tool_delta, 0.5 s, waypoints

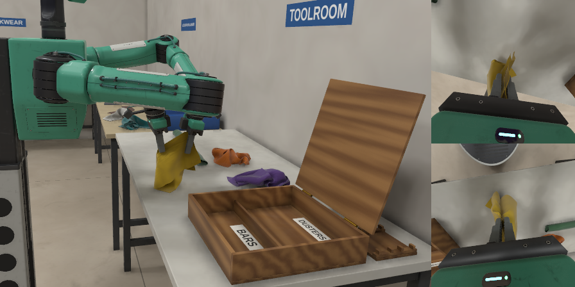R -178 377 1413, 14 98 16, -35 -11 93, 7. L -89 387 1446, -20 98 3, 34 10 -93, 9. Base. Camera 1378, 1 24 97, 100 -4 0

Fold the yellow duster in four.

R510460528486500504498 L502540527515500499497 B500500500
